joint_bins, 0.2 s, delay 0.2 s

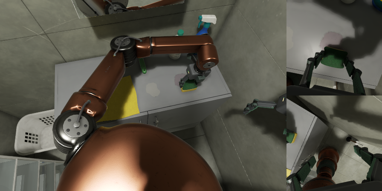R joints 88 83 -62 129 109 -93 68, 480 -270 235, 0 0 -100, 0 -100 0, 138. L joints 76 33 -63 77 -108 93 -80, 609 48 34, 7 7 -100, 69 -72 0, 78. Torso joints 361. Camera 95 32 820, 36 23 -91, 53 -84 0

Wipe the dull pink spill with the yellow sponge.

128 128 128 128 128 128 128 255 128 130 128 122 129 126 121 143 128
